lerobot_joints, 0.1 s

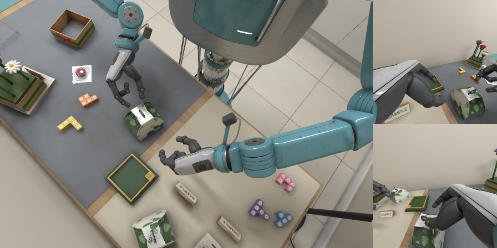R joints 57 60 -114 128 149 62 -10, 382 -168 127, 41 67 -62, 85 -53 -1, 19, tips 14 23 124, 15 70 125, 6 44 74. L joints 55 32 -74 86 88 -31 24, 472 -7 155, -32 -64 -70, -90 44 0, 25, tips 15 -19 124, 15 -74 125, 7 -43 74. Torso joints 441. Base. Camera 586 33 705, -32 -5 -94, -39 92 9
{"right_j1.pos": 57.2, "right_j2.pos": 60.0, "right_j3.pos": -113.6, "right_j4.pos": 128.3, "right_j5.pos": 149.3, "right_j6.pos": 61.9, "right_j7.pos": -9.8, "right_grip.pos": 20, "right_thumb_x.pos": 14.2, "right_thumb_y.pos": 22.9, "right_thumb_z.pos": 124.4, "right_index_x.pos": 15.2, "right_index_y.pos": 70.2, "right_index_z.pos": 125.3, "right_middle_x.pos": 6.4, "right_middle_y.pos": 44.1, "right_middle_z.pos": 73.9, "left_j1.pos": 55.1, "left_j2.pos": 31.5, "left_j3.pos": -74.4, "left_j4.pos": 86.1, "left_j5.pos": 88.0, "left_j6.pos": -31.1, "left_j7.pos": 24.4, "left_grip.pos": 26, "left_thumb_x.pos": 15.2, "left_thumb_y.pos": -19.1, "left_thumb_z.pos": 124.0, "left_index_x.pos": 15.0, "left_index_y.pos": -74.4, "left_index_z.pos": 125.2, "left_middle_x.pos": 6.6, "left_middle_y.pos": -43.2, "left_middle_z.pos": 74.3, "t1.pos": 441.1, "forward.pos": 0.0, "left.pos": 0.0, "turn_left.pos": 0.0}

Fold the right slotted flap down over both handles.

{"right_j1.pos": 59.2, "right_j2.pos": 71.1, "right_j3.pos": -114.3, "right_j4.pos": 131.8, "right_j5.pos": 144.1, "right_j6.pos": 51.8, "right_j7.pos": -8.2, "right_grip.pos": 30, "right_thumb_x.pos": 15.3, "right_thumb_y.pos": 16.9, "right_thumb_z.pos": 123.9, "right_index_x.pos": 15.3, "right_index_y.pos": 77.2, "right_index_z.pos": 125.2, "right_middle_x.pos": 6.3, "right_middle_y.pos": 44.0, "right_middle_z.pos": 73.9, "left_j1.pos": 55.0, "left_j2.pos": 31.5, "left_j3.pos": -74.3, "left_j4.pos": 86.1, "left_j5.pos": 88.0, "left_j6.pos": -31.1, "left_j7.pos": 24.3, "left_grip.pos": 26, "left_thumb_x.pos": 15.3, "left_thumb_y.pos": -19.1, "left_thumb_z.pos": 124.1, "left_index_x.pos": 14.9, "left_index_y.pos": -74.3, "left_index_z.pos": 125.2, "left_middle_x.pos": 6.6, "left_middle_y.pos": -43.3, "left_middle_z.pos": 74.4, "t1.pos": 441.2, "forward.pos": 0.0, "left.pos": 0.2, "turn_left.pos": 0.0}
